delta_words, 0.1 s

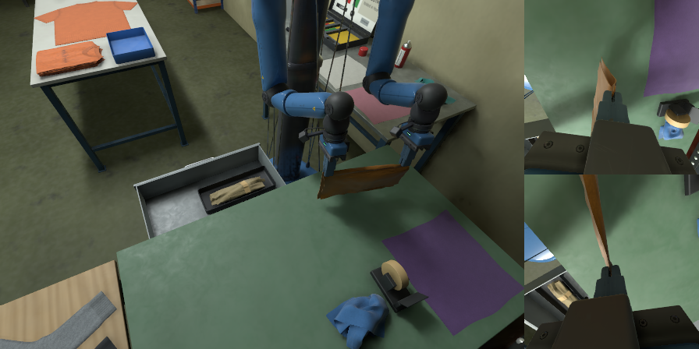R 222 666 549, 4 98 -21, 17 -21 -96, 3. L 483 665 595, 3 98 -21, 17 -21 -96, 3. Base. Camera 1007, 1 78 63, 100 -2 0

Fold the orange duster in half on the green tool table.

R left 1 down 1 near 1 tipaway 0 open 2 L right 1 down 1 tipaway 0 open 2 B500500500
